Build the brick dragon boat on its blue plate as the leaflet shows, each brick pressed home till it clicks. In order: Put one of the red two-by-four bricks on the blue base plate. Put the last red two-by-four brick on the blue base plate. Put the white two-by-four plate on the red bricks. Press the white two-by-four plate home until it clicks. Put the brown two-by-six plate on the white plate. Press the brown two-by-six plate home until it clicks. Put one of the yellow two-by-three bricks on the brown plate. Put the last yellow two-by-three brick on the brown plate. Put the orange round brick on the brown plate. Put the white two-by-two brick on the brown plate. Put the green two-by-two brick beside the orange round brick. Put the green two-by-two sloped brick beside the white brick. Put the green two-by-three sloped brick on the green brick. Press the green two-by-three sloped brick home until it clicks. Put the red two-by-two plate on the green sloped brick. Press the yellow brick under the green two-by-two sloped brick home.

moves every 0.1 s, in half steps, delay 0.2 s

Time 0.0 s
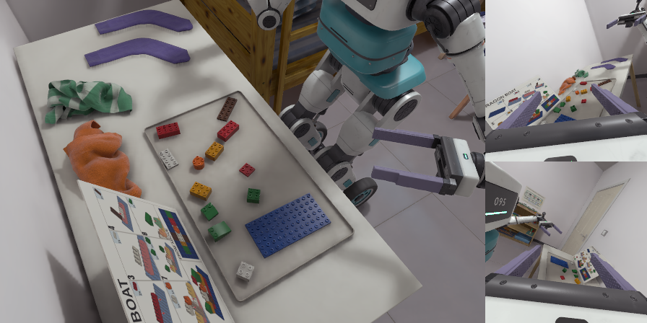C555 R516621472528507404412462471128e524686541 L566645357404507529529528591128e662673398

hold
R500494500 L500494500
R500480500e498482499 L500480500e500482500
R500464500e500464500 L500464500e500464500
R500454500e497456501 L500454500e501456498
R500452500e493454500 L500452500e501456496
R500456500e497458501 L500456500e501458498
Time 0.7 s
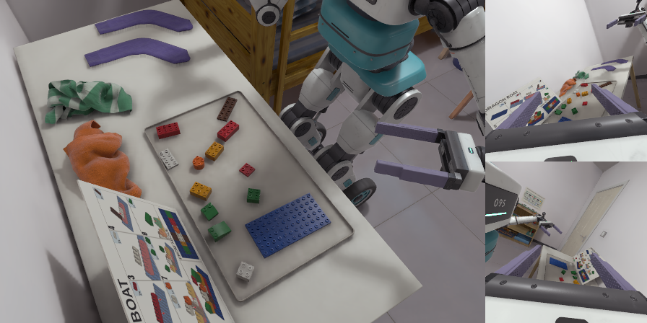C555 R516613472528507404412462472128e522679541 L566638357404507529529528591128e662666398

R500466500e507464500 L500466500e501462503
R500480500e516476501 L500480500e498472506
hold
hold
hold
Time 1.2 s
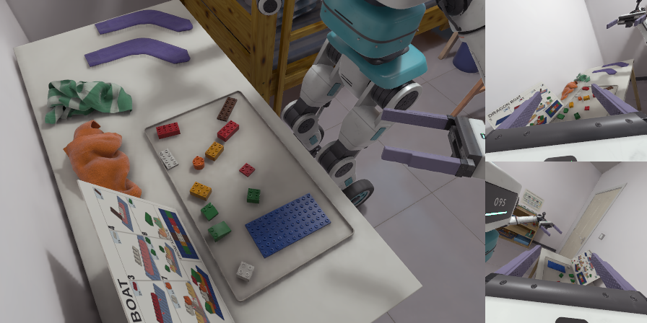C555 R516606472528507404412462471128e524671541 L566630357404507529529528591128e661658398

hold
hold
B504500500
B514500500
B529500500
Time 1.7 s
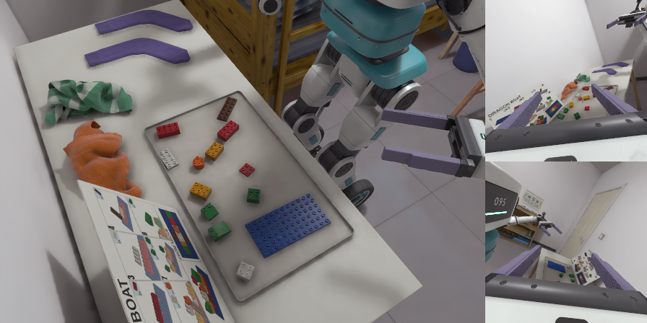C555 R516606472528507404412462472128e523671541 L566630357404507529529528591128e661658398

B543500500
B552500500
B556500500
B554500500
B548500501
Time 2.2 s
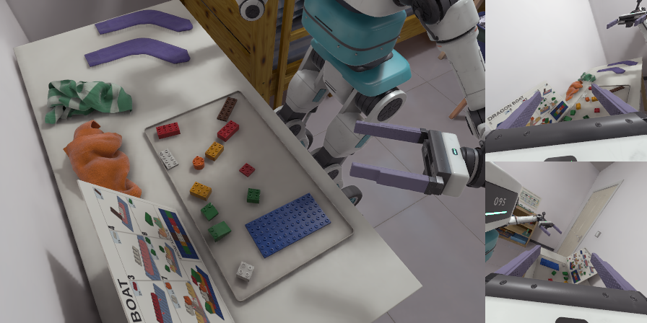C555 R495606461528507404412462472128e502671530 L545630346404507529529528591128e640658387

B538500501
B524500500
B509500499
hold
hold
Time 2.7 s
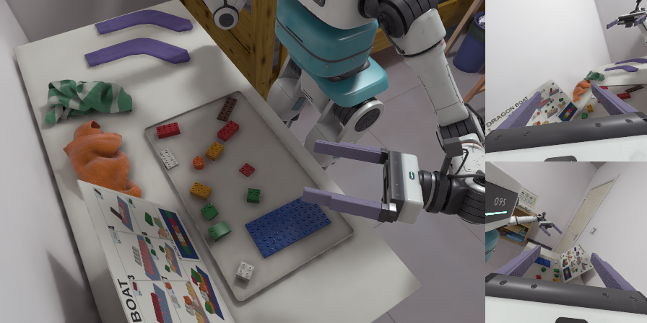C555 R479606452528507404412463471128e486671521 L528630337404507529530528591128e624658378

hold
hold
hold
hold
R496498507 L494504506501500498460
R492498516 L484512513502498494460
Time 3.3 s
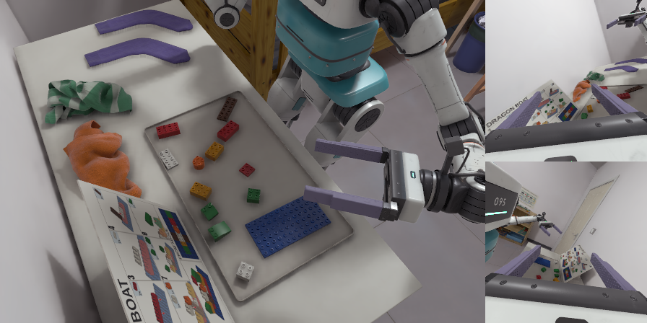C555 R480606452528507404412462472128e487671521 L529630337404507529529528591128e625658378

R484496530 L469522528502496489460
R477494545e486490542 L457530539506496485500
R470492559e485486562 L445538550506494480500
R464494567e487484559 L436546558508492477460
R466498561e493486553 L432548561510490475460
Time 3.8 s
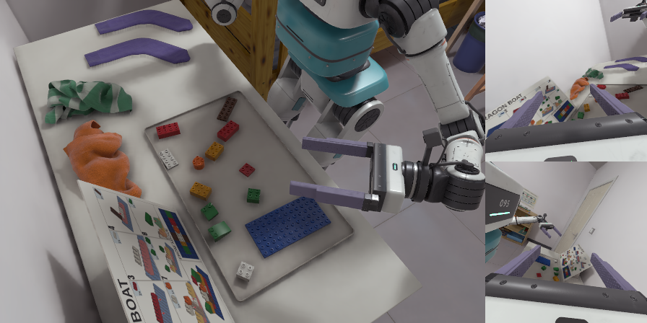C555 R475605461528507404412462471128e484669530 L521636344405515526529522593098e627658381

R472504549e502490554 L431550562508490474475
R483508532e507496536 L431550562508488474500
R492510516 L431548562508488474500
R497506505 L432546565508488474500e469458431
L433546563508486474500e447466425
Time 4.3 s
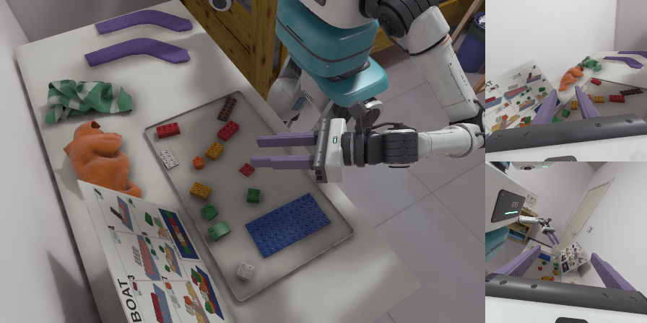C555 R468605474528507404412462471128e484667541 L502649362409536519523508597046e629650373

L438542559508486474500e424486434
L444538554507486476500e402522460
L442540553505486475500e378556487
L436540558505486472500e354566505
L433540563505484472500
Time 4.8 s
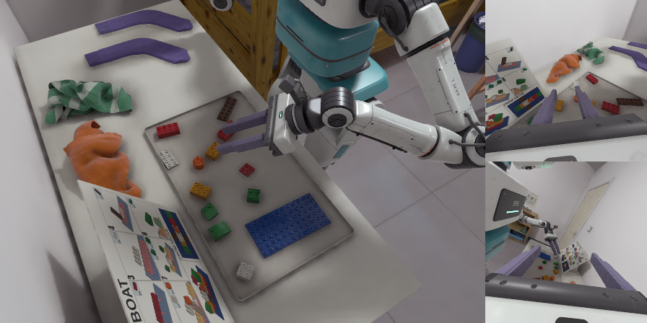C555 R468606474528507404412462471128e484667541 L485661378418556511511496599046e605652360

L434540566505482472500
L435538567503482471500
L435538567503482471500
L435538567502482472500e365490549
L435538567499480473500e375464534
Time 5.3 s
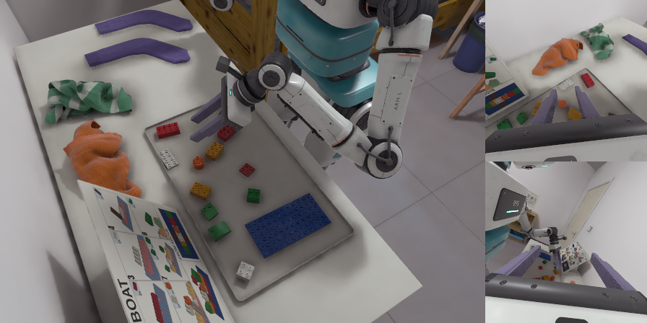C555 R468606474528507404412462471128e484667541 L466672396435576502493492599046e563662370

R500500500 L439542565498480474500e386446529
L442548560498482474500e398442533
L452552550499484480500e421448531
L464554539499488487500e445460523
L480548523500494493500e471478514
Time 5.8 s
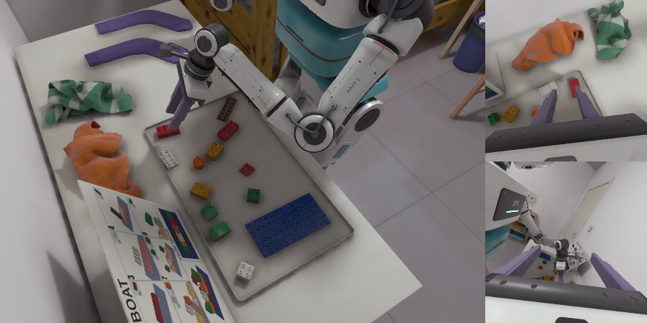C555 R468606474528507404412462472128e484667541 L449685414458590490473498596046e532649380

R500500500 L492534509502498497500
L498520503
hold
hold
L500500500500500500500
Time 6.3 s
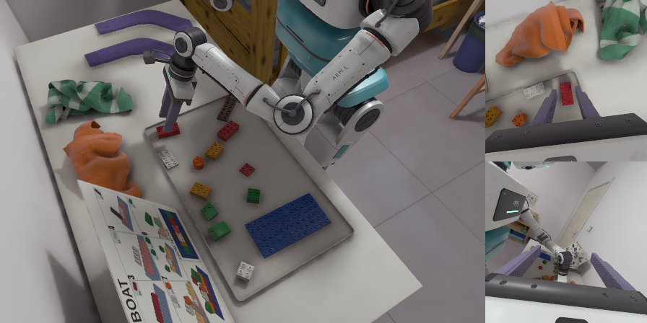C555 R468606474528507404412462471128e484667541 L445694418463592488468500595046e529647382

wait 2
L500502500
L500510500
L503522499
L503528499
L501530498
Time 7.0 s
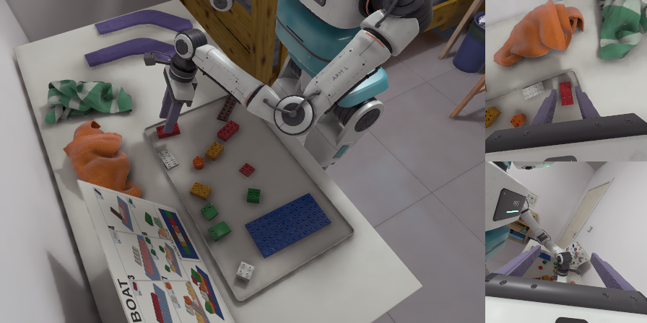C555 R468606474528507404412462471128e484667541 L445696418463592488468500595046e529648382

L501522498
L500510500
L500504500
hold
L500500500
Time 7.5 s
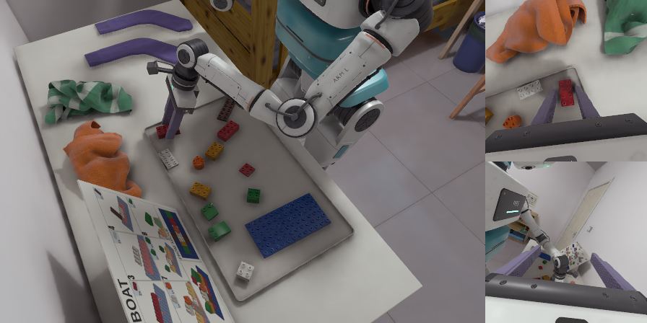C555 R468606474528507404412462471128e484667541 L445701418463592488468500595046e531649383

L499498502500500500460
L499498502500500500460
L500500500500500500460
hold
hold
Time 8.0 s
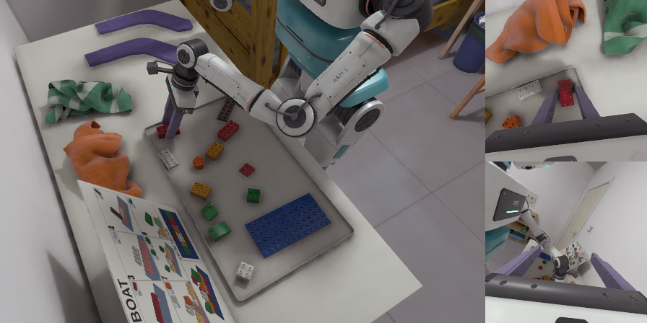C555 R468606474528507404412462471128e484667541 L445701418463592488468500595046e530649383

L500500500500500500469
L500498500
L500490500
L501480498
L511474491
L526470479
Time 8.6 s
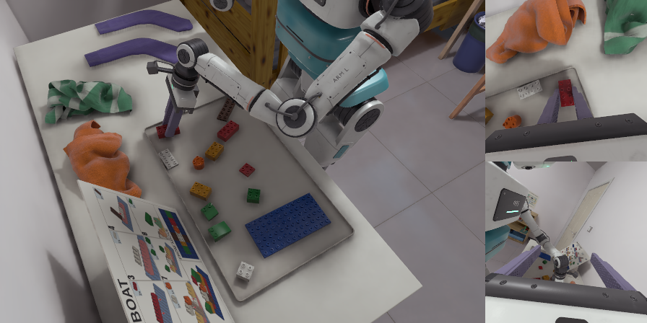C555 R468606474528507404412462471128e484667541 L445700418463592488468500595031e530649382

L546472464500498500500
L562478451501496498500
L574482441501496498500
L577484436499496497500
L581490437499494497500
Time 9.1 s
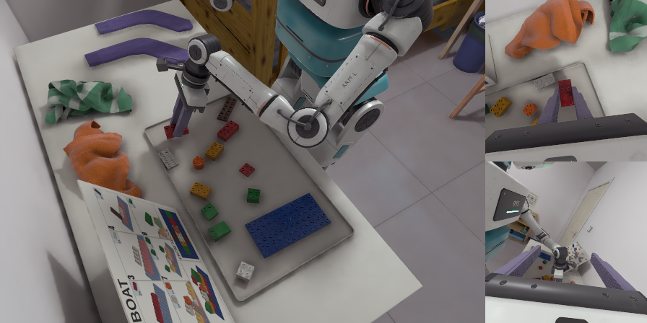C555 R468606474528507404412462471128e484667541 L457692409463592487467499594031e541649370

L580492436
L580494436500496500500
L580496436500494500500
L581498437
L580498436499496497500
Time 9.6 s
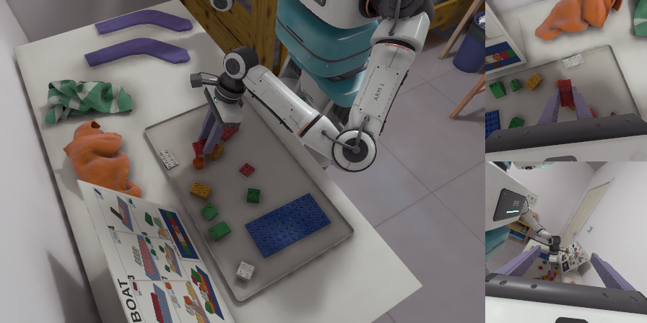C555 R468606474528507404412462471128e484667541 L479689391463592486463499593030e564646355

L580500436499494497500
L580500436
L580502436500496500500
L581504437500494500500
L581506437
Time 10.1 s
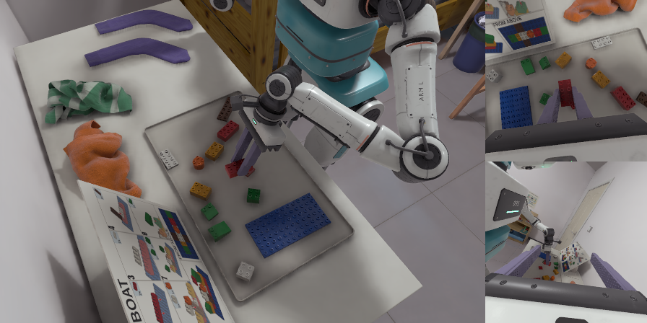C555 R468606474528507404412462471128e484667541 L502689373464592484459500591030e593634346

L580508436501496498500
L577510436501496498500
L576512438498496499500
L566518448498496499500
L551520460500496500500
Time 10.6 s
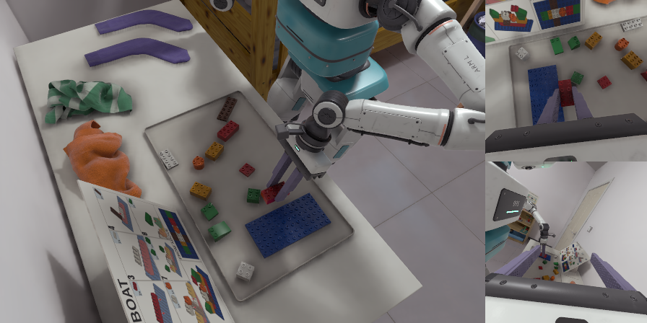C555 R468606474528507404412462471128e484667541 L524691355466592483455500589030e618605347

L531518472
L516516487
L506510494
L501504498
hold
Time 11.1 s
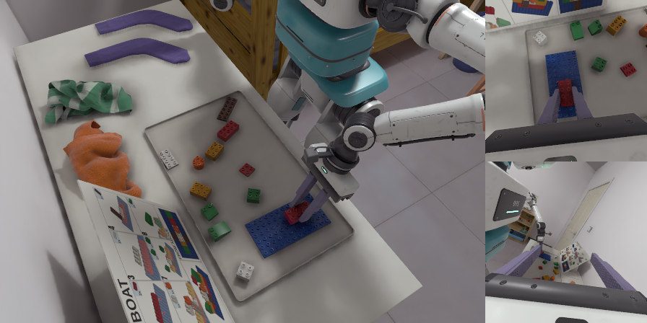C555 R468606474528507404412462471128e484667541 L534696348466592482453500588030e621596349

hold
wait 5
L500506500
L503510499
L503510499
L503508499
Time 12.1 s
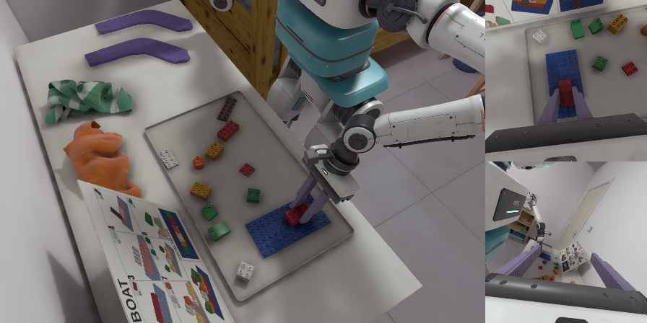C555 R468606474528507404412462471128e484667541 L534697348466592482453500588030e621596349

L500510500
L500512500
L498522499
L498534499
L498532499
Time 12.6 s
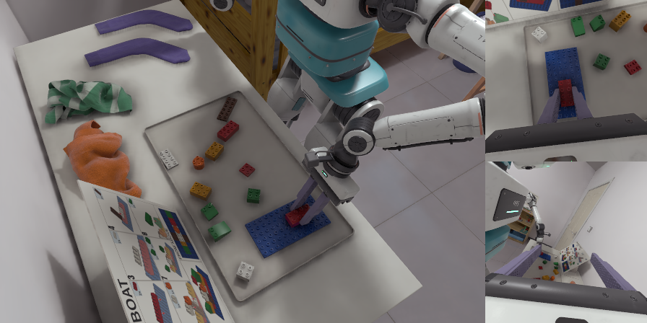C555 R468606475528507404412462471128e484667541 L534699347466592481453500588030e620598349

L498532499
hold
hold
L498520499
L500508500
L500504500
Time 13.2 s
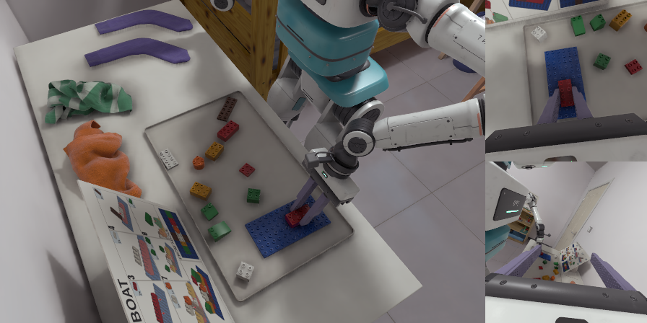C555 R468606475528507404412462472128e484667541 L534700347466592482453500588030e620598349

L500500500500500500516
hold
hold
hold
L498498499
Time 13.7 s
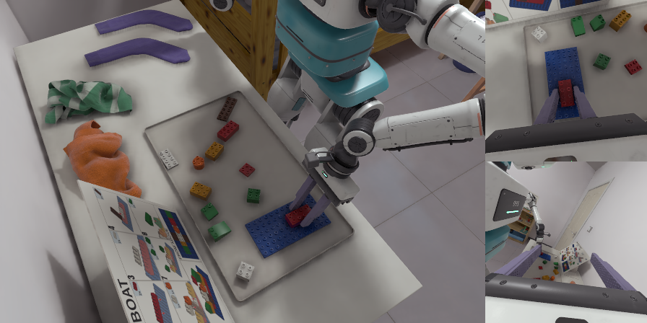C555 R468606474528507404412462471128e484667541 L535700347466592482453500588046e620597349

L497490501
L499482502
L497474505
L491468513500498500500
L480472533503494499500
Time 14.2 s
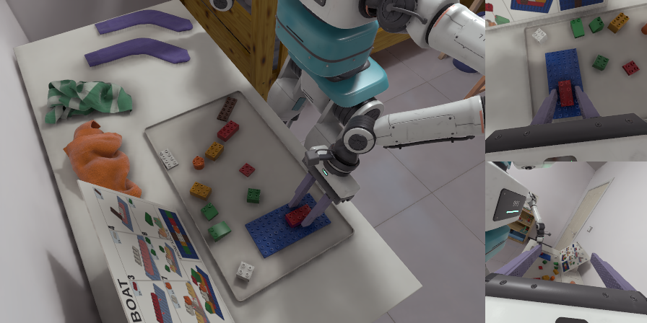C555 R468606474528507404412462471128e484667541 L534696348466592482453500588046e621595349

L466476550504490498500
L456484569502488497500
L449488579502488497500
L447490582502486497500
L447494582501486498500e395632501
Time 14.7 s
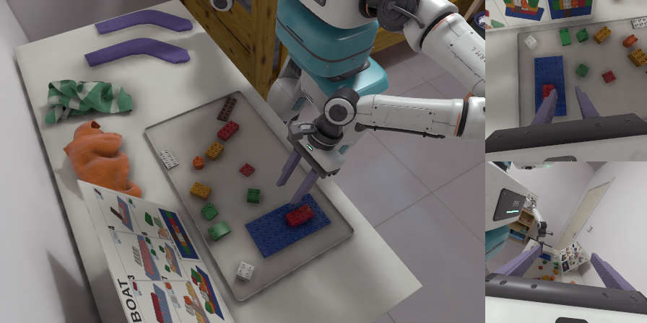C555 R468606474528507404412463471128e484667541 L524690363469593481446499584046e613615346

L445498581501486498500
L447500582502486497500
L448502583502486497500e368564531
L447502585502488497500e367524526
L446504584502488497500e368502527
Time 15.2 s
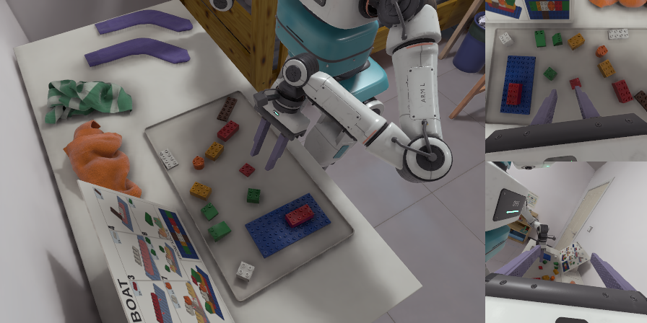C555 R468606474528507404412462471128e484667541 L509689386474594479434499575046e580644350

L447506582502486497500e374490533
L448508581501486498500e382480539
L451510580503488499500e394472542
L458514568503490499500e415470539
L466514554503492499500e437472532
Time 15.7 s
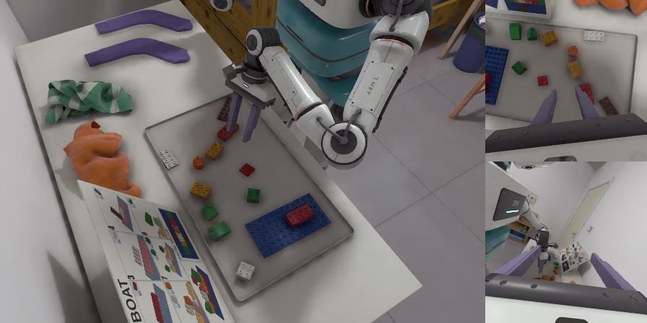C555 R468606474528507404412462471128e484667541 L495691409479595476425500566046e545641360

L478514533503494499500e461480522
L488514518e481488511
Le493494503
hold
L502500501500500500500
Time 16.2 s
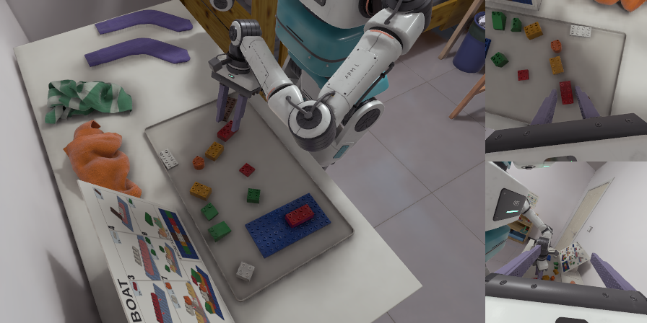C555 R468606474528507404412462471128e484667541 L489694417481595476422500563046e535636366

hold
hold
hold
L503512499
L503522499e502494494
L501528498e499488494
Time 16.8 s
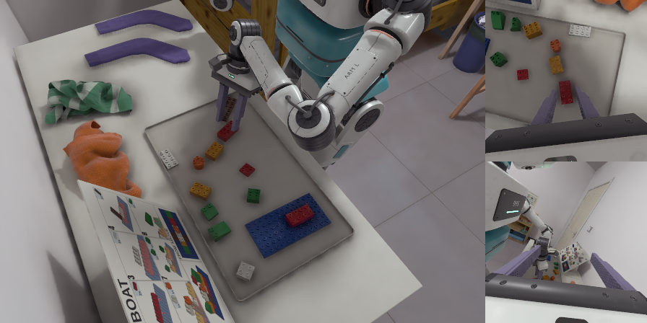C555 R468606474528507404412462471128e484667541 L489694417481595476422500563046e535636366

L500528500e499494497
L500522500
L500510500
L500504500
hold
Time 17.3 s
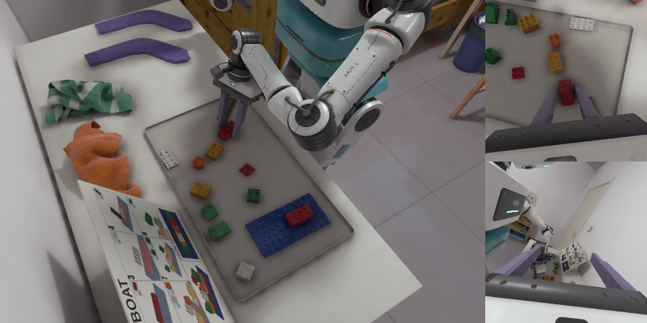C555 R468606474528507404412462471128e484667541 L489701417481595476422500563046e535635365

hold
L502500501500500500460
L502500501500500500460
L500500500500500500460
hold
hold
